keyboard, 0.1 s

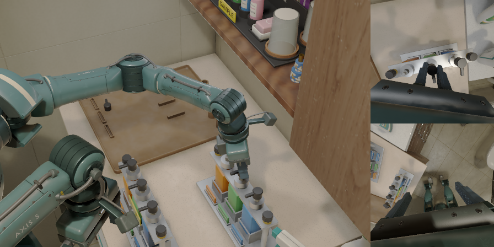R -161 710 472, 0 100 0, -39 0 -92, 110. L 125 885 801, 21 98 1, 0 1 -100, 23. Base. Camera 1063, -1 67 74, 100 2 0

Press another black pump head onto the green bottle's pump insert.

L> f1 x9
